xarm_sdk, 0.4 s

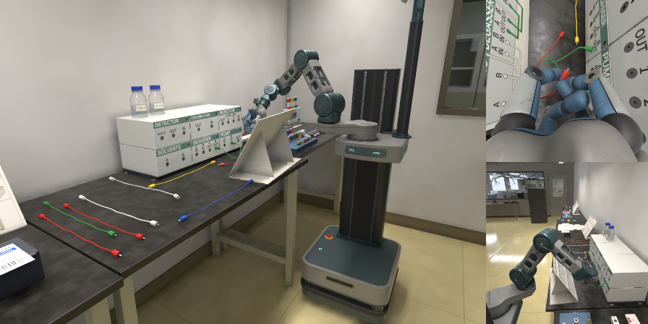R 249 -551 944, 66 -19 -72, -51 -82 -26, 0, tips 0 -26 160, 6 0 151, 0 -12 139, 23 0 98. Base. Camera 1612 323 1250, -80 -53 -29, -55 84 -2
arm.set_servo_cartesian([249.3, -550.6, 944.2, -160.3, -39.9, -45.1])
arm.set_gripper_position(0)
arm.move_thumb(0.0, -25.6, 160.1)
arm.move_index(5.9, 0.0, 150.6)
arm.move_middle(0.0, -12.3, 138.8)
arm.move_ring(23.3, 0.0, 97.9)
base.move(0.0, 0.0, 0.0)

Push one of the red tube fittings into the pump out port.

arm.set_servo_cartesian([268.0, -553.3, 1029.5, -160.4, -39.9, -61.8])
arm.move_thumb(0.0, 3.6, 144.8)
arm.move_index(-9.1, 0.0, 139.3)
arm.move_middle(0.0, -5.7, 144.5)
arm.move_ring(23.3, 0.0, 97.8)
base.move(-0.2, 0.0, 0.0)
